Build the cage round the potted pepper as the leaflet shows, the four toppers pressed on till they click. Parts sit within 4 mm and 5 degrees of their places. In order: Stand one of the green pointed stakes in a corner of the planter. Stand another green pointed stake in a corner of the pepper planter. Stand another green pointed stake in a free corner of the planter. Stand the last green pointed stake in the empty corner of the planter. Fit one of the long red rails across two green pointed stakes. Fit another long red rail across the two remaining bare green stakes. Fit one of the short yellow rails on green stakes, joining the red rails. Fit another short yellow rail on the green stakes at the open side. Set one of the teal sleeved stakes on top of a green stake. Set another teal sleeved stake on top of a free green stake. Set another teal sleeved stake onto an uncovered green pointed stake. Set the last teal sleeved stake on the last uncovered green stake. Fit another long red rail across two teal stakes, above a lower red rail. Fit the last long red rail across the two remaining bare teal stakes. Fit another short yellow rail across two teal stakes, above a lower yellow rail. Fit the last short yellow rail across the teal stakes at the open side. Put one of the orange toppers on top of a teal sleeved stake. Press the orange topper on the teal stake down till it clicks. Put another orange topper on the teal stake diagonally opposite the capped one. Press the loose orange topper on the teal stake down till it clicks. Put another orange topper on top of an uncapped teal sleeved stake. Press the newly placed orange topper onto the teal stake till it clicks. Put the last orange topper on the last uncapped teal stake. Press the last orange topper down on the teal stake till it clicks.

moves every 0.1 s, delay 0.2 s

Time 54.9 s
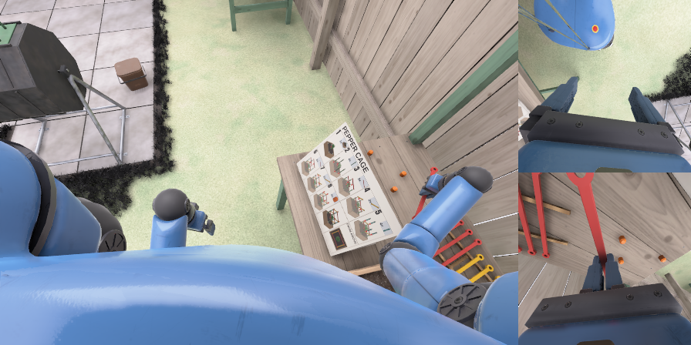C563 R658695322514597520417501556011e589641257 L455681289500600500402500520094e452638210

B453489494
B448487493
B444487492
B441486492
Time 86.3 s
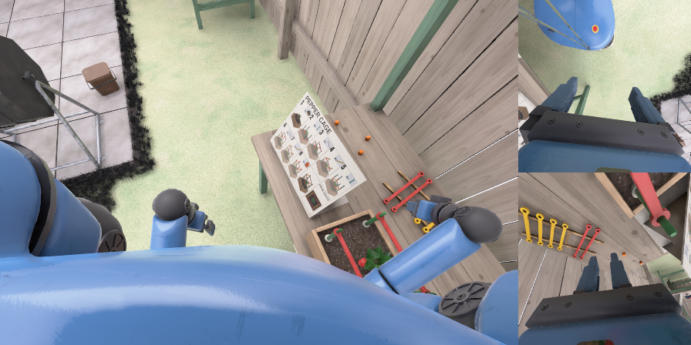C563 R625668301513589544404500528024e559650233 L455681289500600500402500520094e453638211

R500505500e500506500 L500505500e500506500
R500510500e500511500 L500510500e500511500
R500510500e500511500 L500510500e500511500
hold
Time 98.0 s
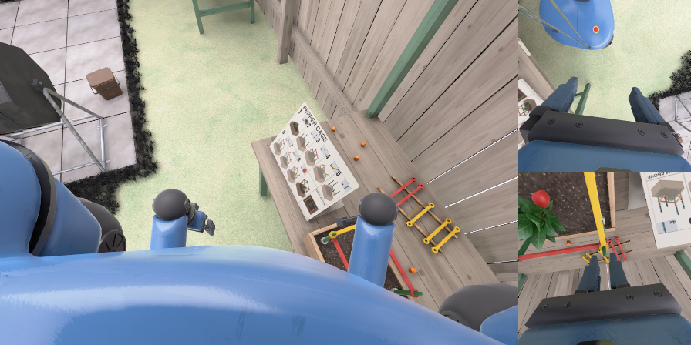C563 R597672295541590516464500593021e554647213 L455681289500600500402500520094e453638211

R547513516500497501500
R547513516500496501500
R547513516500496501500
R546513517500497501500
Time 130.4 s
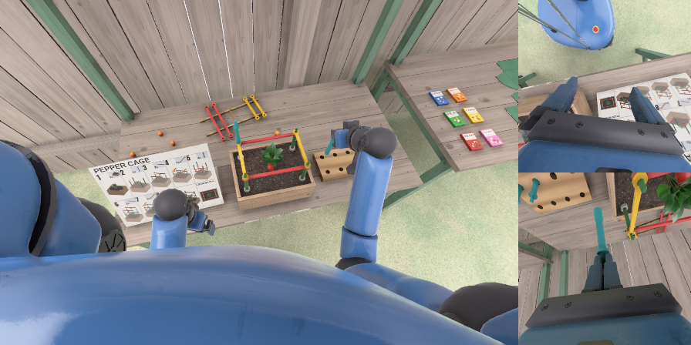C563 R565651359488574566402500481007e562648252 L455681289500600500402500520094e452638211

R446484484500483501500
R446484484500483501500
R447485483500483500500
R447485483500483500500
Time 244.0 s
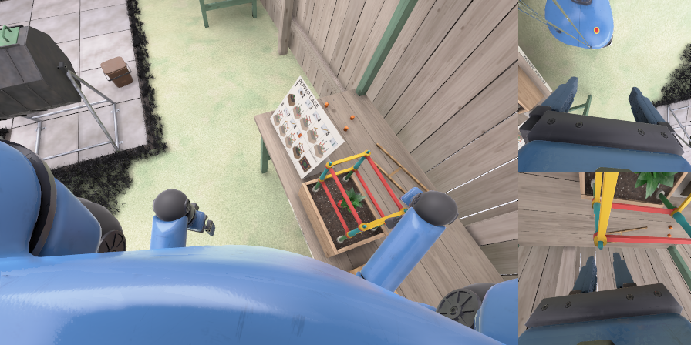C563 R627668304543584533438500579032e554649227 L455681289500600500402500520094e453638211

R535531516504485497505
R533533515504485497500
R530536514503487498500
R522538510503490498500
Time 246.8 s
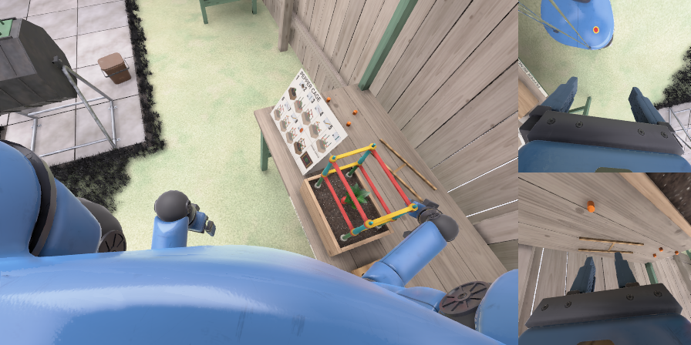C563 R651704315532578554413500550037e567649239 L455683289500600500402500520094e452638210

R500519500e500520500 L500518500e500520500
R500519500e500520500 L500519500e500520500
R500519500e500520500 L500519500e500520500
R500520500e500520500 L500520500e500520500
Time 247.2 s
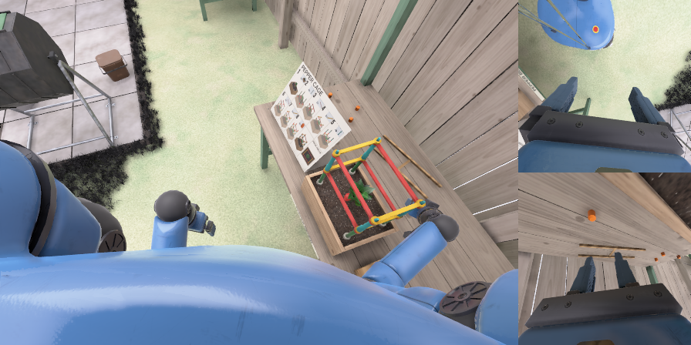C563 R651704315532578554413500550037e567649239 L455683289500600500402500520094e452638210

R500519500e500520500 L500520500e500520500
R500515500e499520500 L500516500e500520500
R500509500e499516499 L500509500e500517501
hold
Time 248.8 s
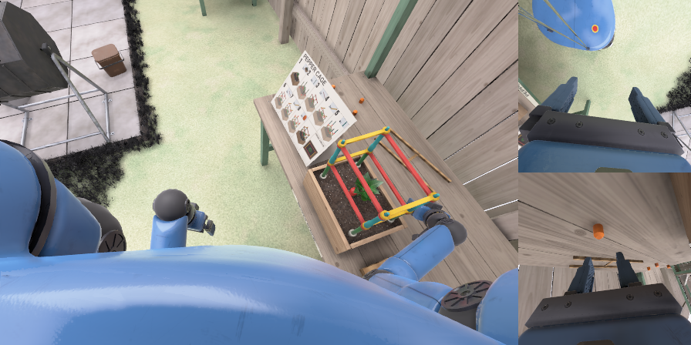C563 R659712319523574563406500535042e577648244 L455681289500600500402500520094e452638211

R500508500
hold
hold
R500509499
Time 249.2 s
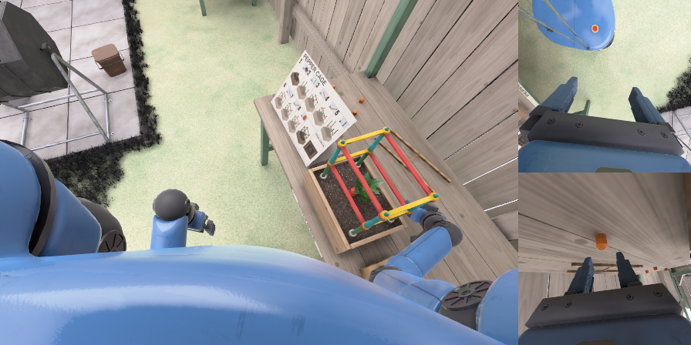C563 R659717319521574564405499532042e581646246 L455681289500600500402500520094e452638211

R500519499499501499460
R500520500499501499460
R500516500500500500460
R500509500500500500464
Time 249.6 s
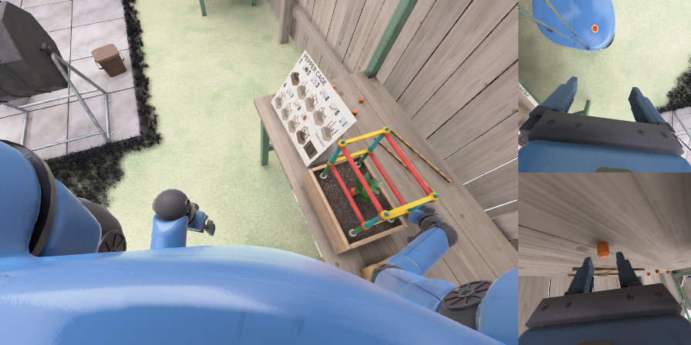C563 R660722319522574563406501533042e582646247 L455681289500600500402500520094e452638211

hold
hold
hold
hold
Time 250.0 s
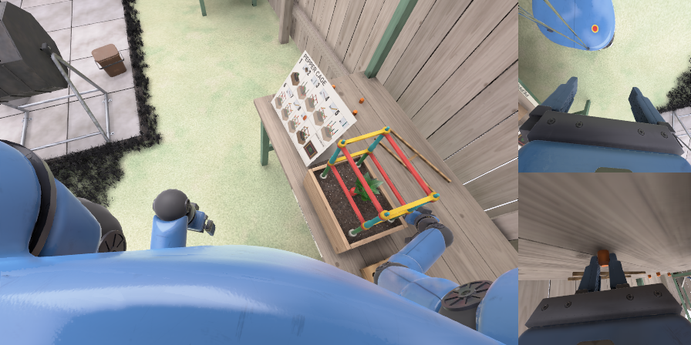C563 R660725319523574563406501533020e584645248 L455681289500600500402500520094e453638211

hold
R499492500 L502495513503498500500
R499481500 L504489527506495499500
R500470500500498500500 L504484540509493498500
R499464500500496500500 L504481548511491498500
R499462501500494500500 L501478551512490499500
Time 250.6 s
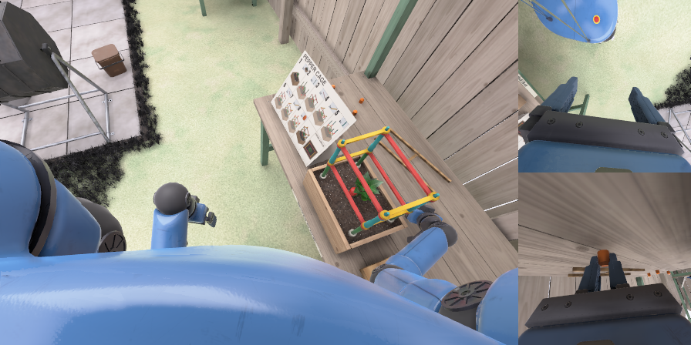C563 R659720319522574563405501532020e582646247 L456678297501600506401500515094e452640215

R498466501500492501500 L496476551513490500500
R499474500500492501500 L489474550514489500500
R500483501501494500500 L482473547514488500500
R500492501 L475472542515489501500
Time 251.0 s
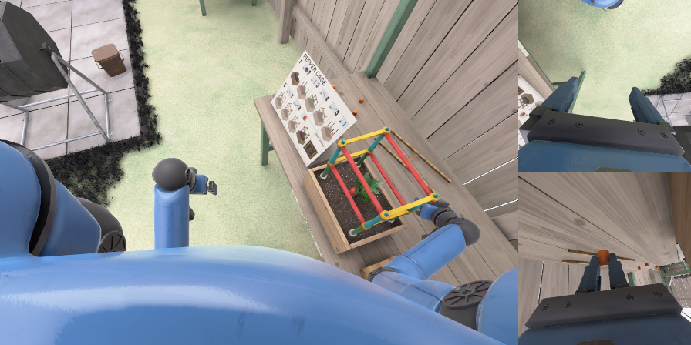C563 R659704319516575565403500523020e580647245 L456668320500597525400500500094e453646232

R500497500500499500500 L469471538515489502500
L463471532514489503500
L458471527513489503500
L455472521513490504500
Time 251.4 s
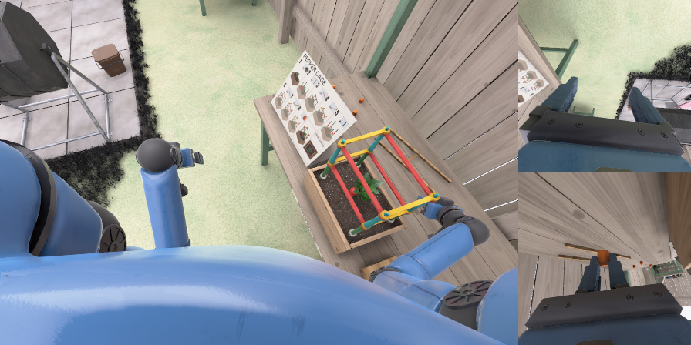C563 R659701319513574566402500519020e581647245 L444655338492589545402500482094e455649245

L453472518512490504500
L452473516511490504500
L451474515511491505500
L453475515511491505500
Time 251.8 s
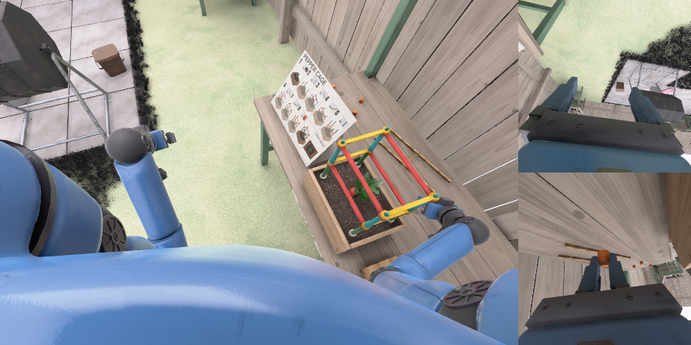C563 R659701319513574566402500519020e581647245 L424643348480579559406501467094e454650255

L457476513510491505500
L467481510507493504500
L478488507505496503500
L489494503503498502500
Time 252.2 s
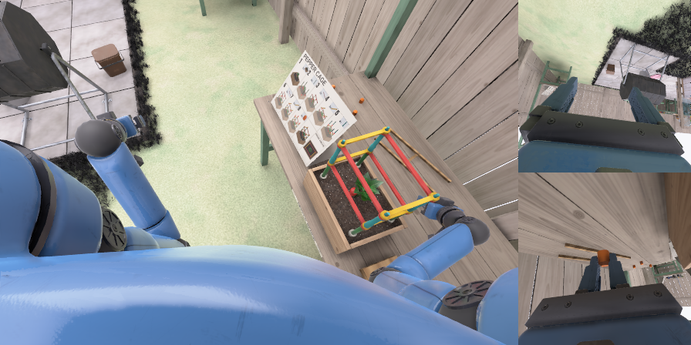C563 R659701319513574566402500519020e581647245 L404632354467567566411500455094e450649264

L497498500
hold
hold
hold
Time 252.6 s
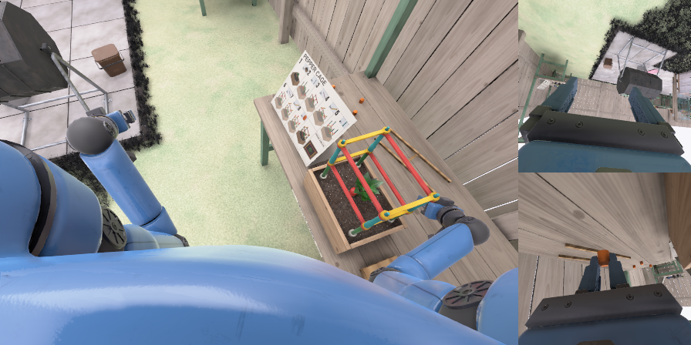C563 R659701319513574566402500519020e581647245 L400630355464564568412500453094e448649267

B500502498
B501505493
B502509487
R499499500 B502512481
B502515476
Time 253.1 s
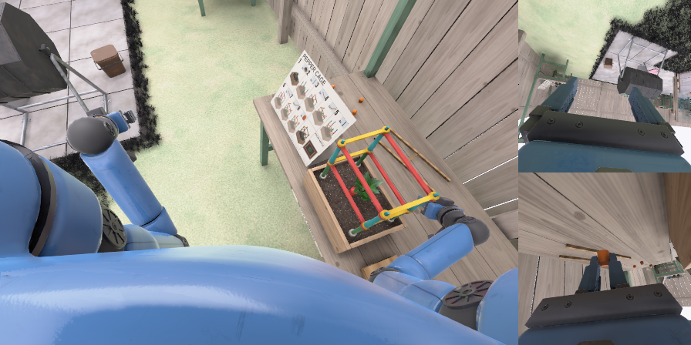C563 R659701319513574566402500519020e580647245 L400629355464564568412500453094e448649267

B503518472
B503522467
B504525462
B505527457
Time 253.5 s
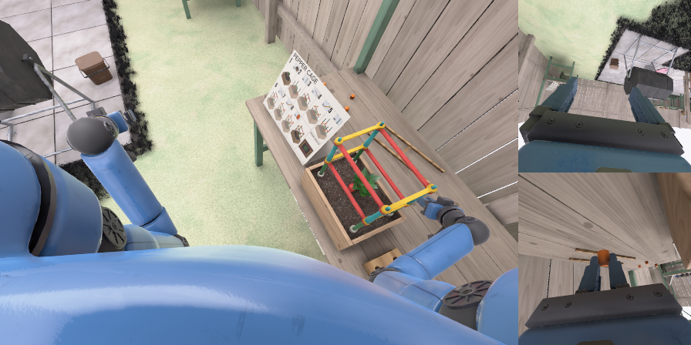C563 R659701319513574566402500519020e581647245 L400630355464564568412500453094e448649266

B505530453
B505533448
B506536444
B508538440
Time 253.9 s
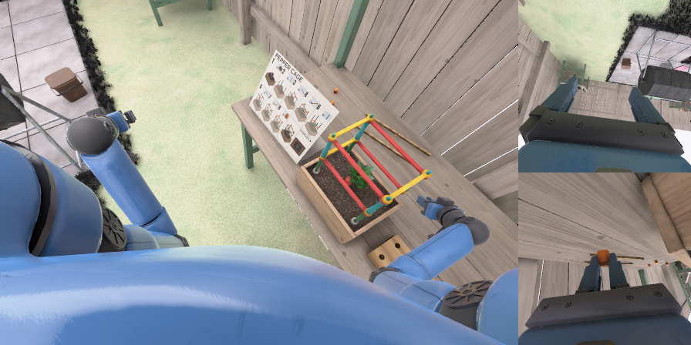C563 R659701319513574566402500519020e581647245 L400630355464564568412500453094e448649266

B508540436
B508542433
B508544431
B509546427
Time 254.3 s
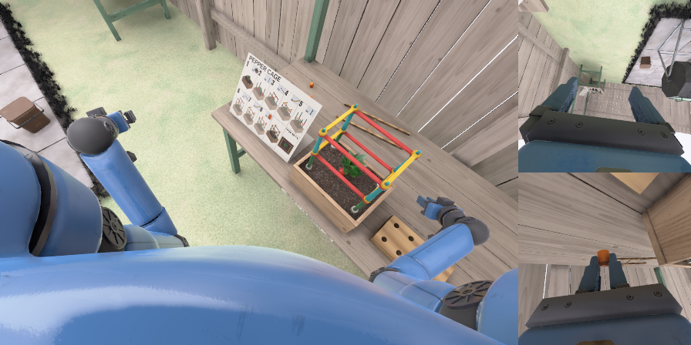C563 R659701319513574566402500519020e581647245 L400630355464564568412500453094e448649267

B510548424
B510549422
B510550420
B511551419
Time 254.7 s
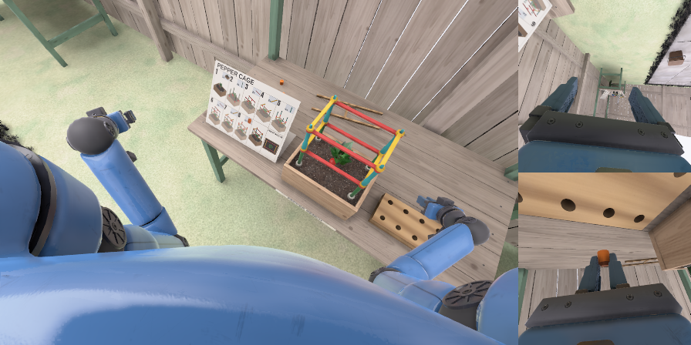C563 R659701319513574566402500519020e581647245 L400630355464564568412500453094e448649267

B511553418
B511553417
B511553416
B511553415
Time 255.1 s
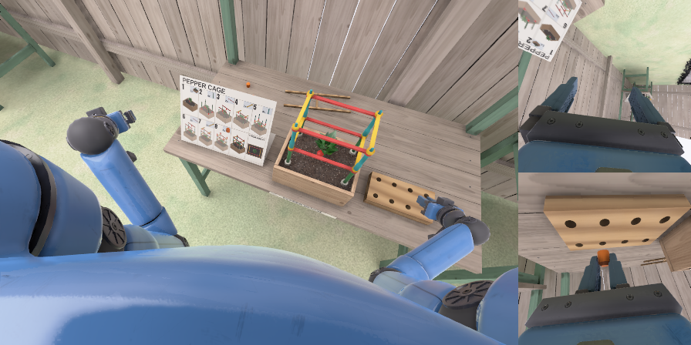C563 R659701319513574566402500519020e581647245 L400630355464564568412500453094e448649267

B511553416
B511553416
B511553417
B511552418
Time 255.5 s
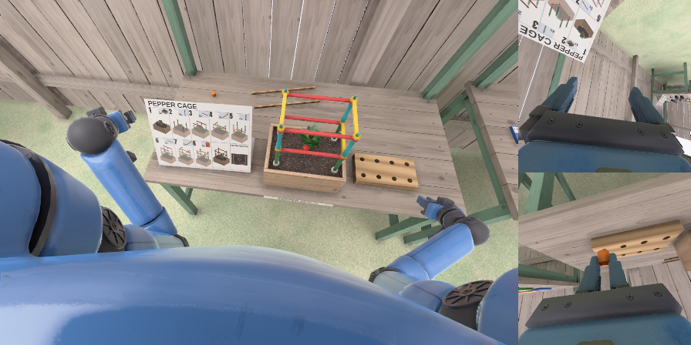C563 R659701319513574566402500519020e581647245 L400630355464564568412500453094e448649267

B510550420
B510549421
B510548423
B509547425
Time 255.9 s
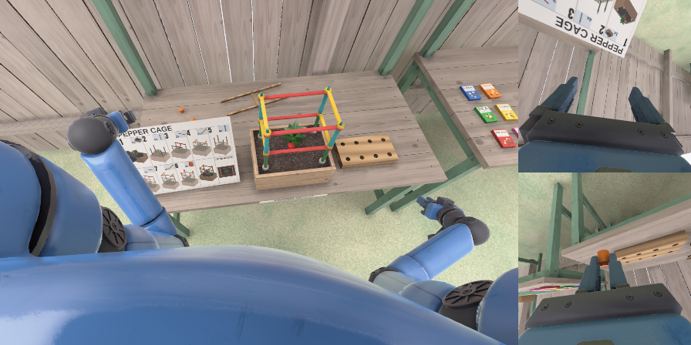C563 R659701319513574566402500519020e581647245 L400630355464564568412500453094e449649267

B509545429
B508544432
B508542435
B507539438
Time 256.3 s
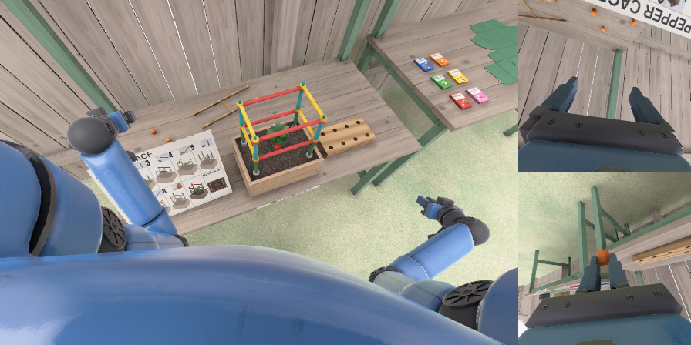C563 R659701319513574566402500519020e581647245 L400630355464564568412500453094e448649267

B507537441
B506535445
B506532450
B505529454
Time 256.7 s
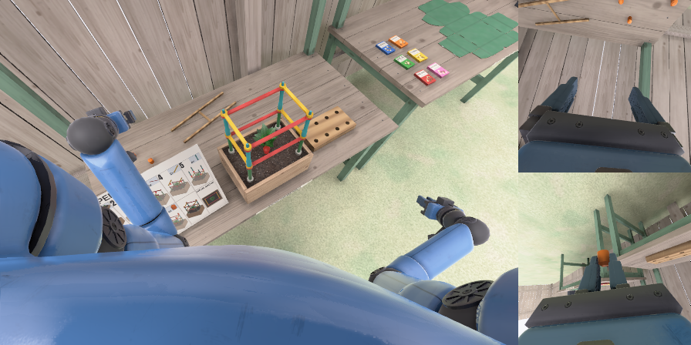C563 R659701319513574566402500519020e581647245 L400630355464564568412500453094e448649266

B504526458
B503523463
B503520469
B503517474
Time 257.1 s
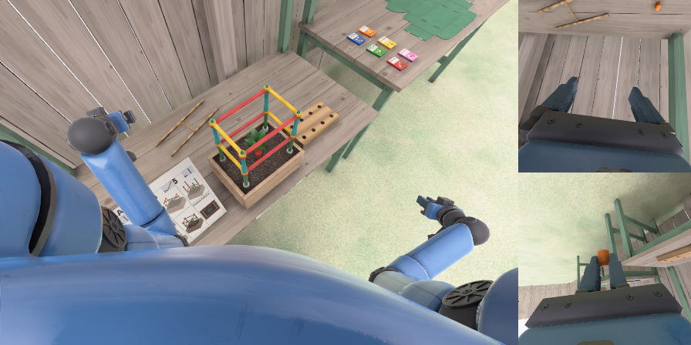C563 R659701319513574566402500519020e581647245 L400630355464564568412500453094e448649266

B502514478
B501510483
B501507489
B501504495
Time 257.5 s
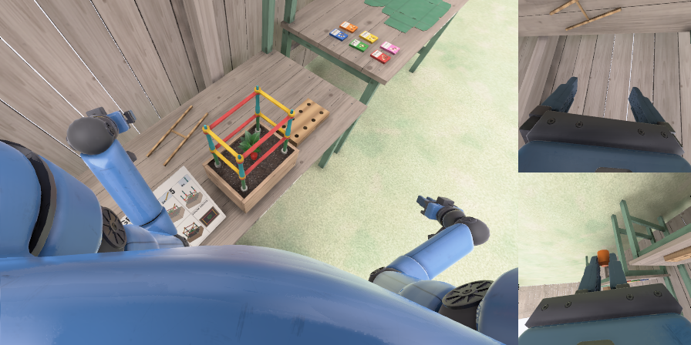C563 R659701319513574566402500519020e581647245 L400630355464564568412500453094e448649266

hold
hold
hold
hold
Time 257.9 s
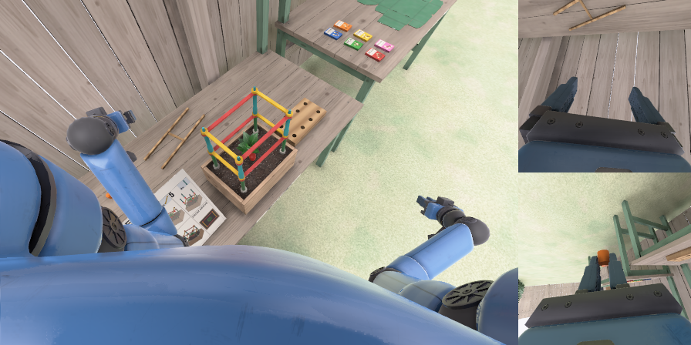C563 R659701319513574566402500519020e581647245 L400630355464564568412500453094e448649266

hold
R488493501500498500500
R475487501500496500500
R463482502500494500500
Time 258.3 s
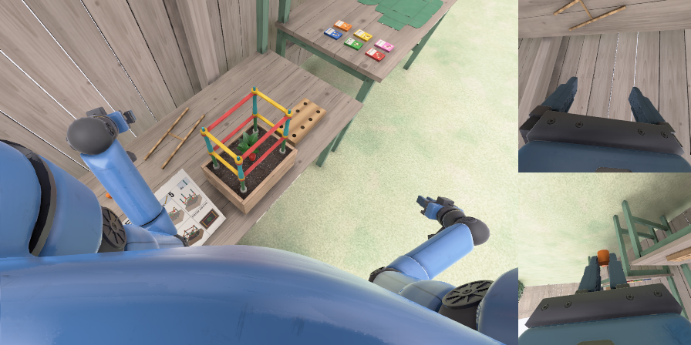C563 R659701319513574566402500519020e581647245 L400630355464564568412500453094e448649266

R455477503500492500500
R452475503500491500500
R451475504501491501500
R451476504501492501500
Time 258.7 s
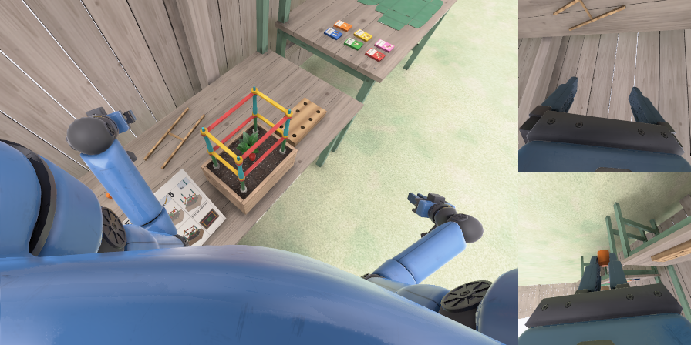C563 R644693320508575566401501511020e571649241 L400630355464564568412500453094e448649266

R451475504500491500500
R451475503500491500500
R451475503501491501500
R451475504501491501500
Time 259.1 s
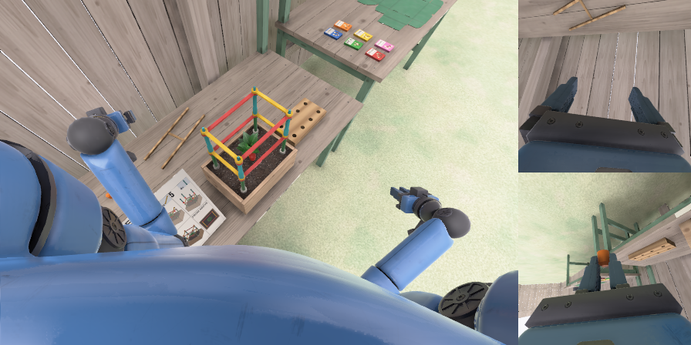C563 R622682322499575567400501498020e560650234 L400630355464564568412500453094e448649266

R450475504500491501500
R450475504500491501500
R451475503500491501500
R451475503500491501500
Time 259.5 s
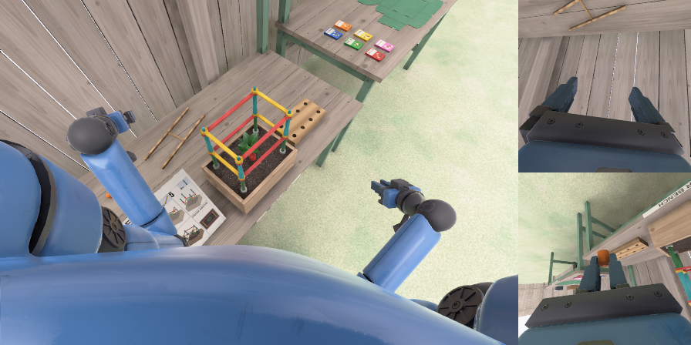C563 R601671323491574566401501485020e554649228 L400630355464564568412500453094e448649266

R450476503500491500500
R451475504501491500500
R451475504501491501500
R451475504500491501500
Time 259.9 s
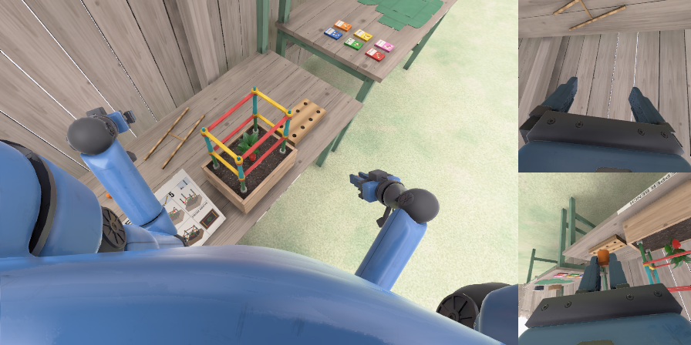C563 R579660325482575564404501473020e554649223 L400630355464564568412500453094e448649266

R450475504500491501500
R450475504500491501500
R450475503500491501500
R450474503500491500500
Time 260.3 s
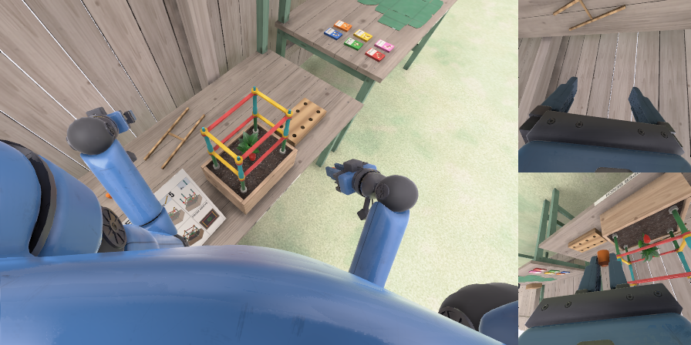C563 R557649326474574562408501461020e557649225 L400630355464564568412500453094e448649266

R450474504500491500500
R451475504500490501500
R451475503500490501500
R450474503500491500500
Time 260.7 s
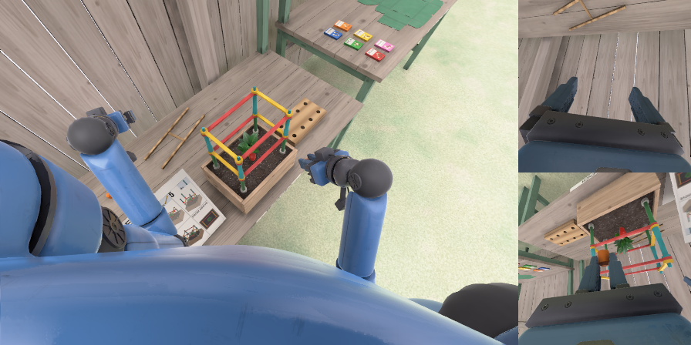C563 R535638328466574558414501449020e559650236 L400630355464564568412500453094e448649266

R450475503500491500500
R451475503500491501500
R452476503500492501500
R456483503500492500500
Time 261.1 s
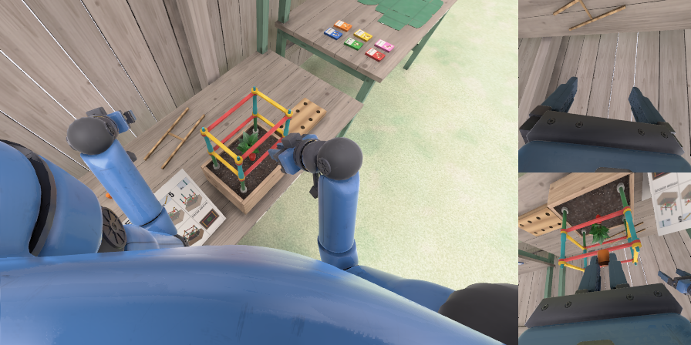C563 R513627329459574553422501437020e553648253 L400630355464564568412500453094e448649266

R462493502500493500500
R472509501500495501500
R482522500500496501500
R492526499
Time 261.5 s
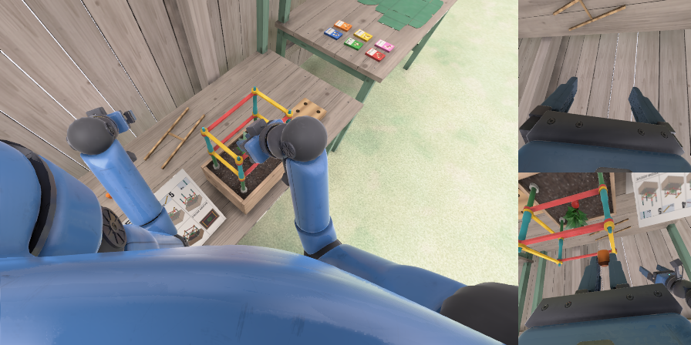C563 R494620330453575547430500429020e543643264 L400630355464564568412500453094e448649266

R499521500
R501512500
hold
hold
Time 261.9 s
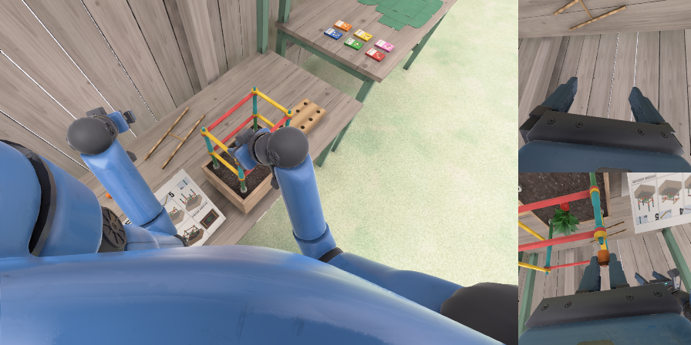C563 R489630331450574545432500426020e545645258 L400630355464564568412500453094e448649266

hold
hold
hold
hold
